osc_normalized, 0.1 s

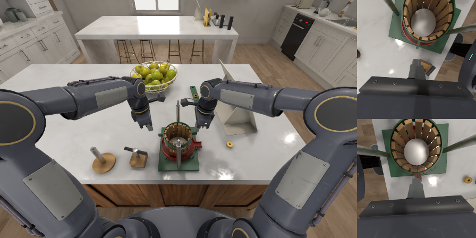R 466 -84 168, 0 16 -99, 100 2 0, 0. L 460 127 183, 3 -13 -99, -97 -25 0, 0. Base. Head 0 47. Camera 53 0 682, 68 0 -73, 0 -100 0

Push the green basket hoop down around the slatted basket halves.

[0.000, 0.000, 0.000, 0.000, 0.000, 0.000, 1.00, 0.019, -0.064, -0.016, -0.003, -0.005, -0.095, 1.00, 0.000, 0.000, 0.000, 0.000, 0.000]
